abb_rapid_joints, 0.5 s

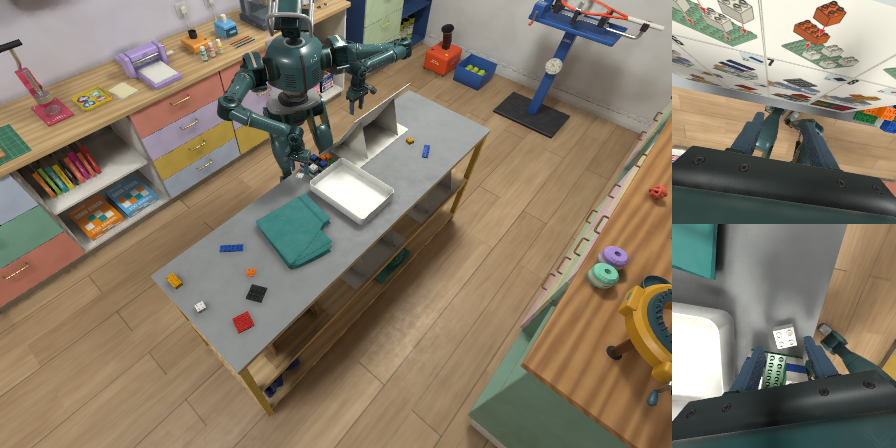R joints 97 35 -111 97 -86 71 -78, 475 -154 856, 0 1 -100, -67 -74 -1, 54. L joints 109 64 -99 139 102 -89 98, 294 216 973, 0 0 -100, 41 -91 0, 54. Torso joints 357. Base. Camera 1717 -494 2114, -56 24 -80, 38 92 1
T_ROB_R: MoveAbsJ [96.7,35.3,-111.4,96.5,-86.2,71.4,-78.2], vmax, fine, tool0;
T_ROB_R: g_MoveTo 54.4;
T_ROB_L: MoveAbsJ [109.3,64.2,-98.5,139.3,102.2,-89.4,98.5], vmax, fine, tool0;
T_ROB_L: g_MoveTo 54.4;
Set_torso [356.8];
Set_base [0.0,0.0,0.0];

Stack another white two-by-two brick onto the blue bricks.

T_ROB_R: MoveAbsJ [94.4,35.2,-112.3,95.6,-88.2,69.3,-78.2], vmax, fine, tool0;
T_ROB_L: MoveAbsJ [109.3,64.3,-98.6,139.3,102.1,-89.4,98.4], vmax, fine, tool0;
Set_base [-0.1,-0.1,0.0];
